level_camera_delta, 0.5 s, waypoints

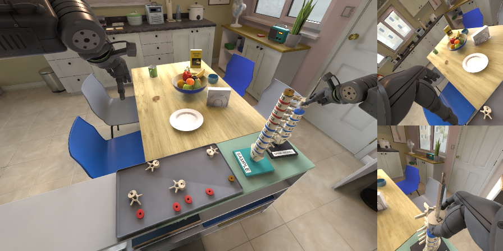R 490 360 513, -36 84 40, 75 0 66, 22, tips 14 15 104, 13 62 105, 6 38 52, -9 36 47, -18 35 43. L -189 228 398, 0 100 0, 14 0 -99, 81, tips 13 10 103, 18 -89 104, 3 -90 105, -11 -90 102, -24 -88 86. Base. Head -8 44. Camera 663, 0 70 72, 100 0 0

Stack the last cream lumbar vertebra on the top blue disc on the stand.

R500530500500500500501t500499500i500501500m500500501r500499500l500500500 L500500500500500500500 B500500500 E500500
